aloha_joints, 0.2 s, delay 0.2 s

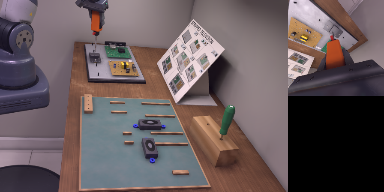R joints -29 24 92 4 42 -9, 485 246 219, 30 22 -93, -58 81 0, 42. Torso joints 523. Base. Camera -112 -1053 635, 51 71 -48, 85 -51 14
[-0.504, 0.416, 1.613, 0.067, 0.735, -0.160, 0.38, 0.523, 0.000, 0.000, 0.000]

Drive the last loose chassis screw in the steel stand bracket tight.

[-0.452, 0.385, 1.712, 0.092, 0.670, -0.214, 0.29, 0.523, 0.000, 0.000, 0.000]
